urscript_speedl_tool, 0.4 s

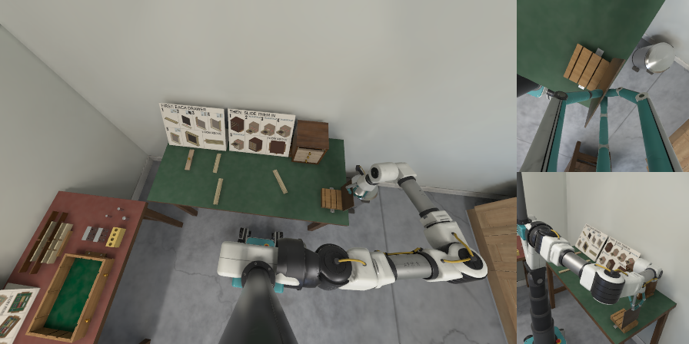R 514 1012 313, 1 100 0, 99 -1 -13, 0, tips 0 -6 198, 5 4 198, -2 4 198. Base. Camera 1179, -1 92 40, 100 1 0

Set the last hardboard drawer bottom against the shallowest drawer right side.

speedl(in_tool([-0.001, -0.001, -0.011, 0.00, 0.00, 0.00]), a=5)
rq_move(186)
set_thumb([0.000, 0.000, 0.000])
set_index([0.000, 0.000, 0.000])
set_middle([0.000, 0.000, 0.000])
set_base([0.000, 0.000, 0.000])
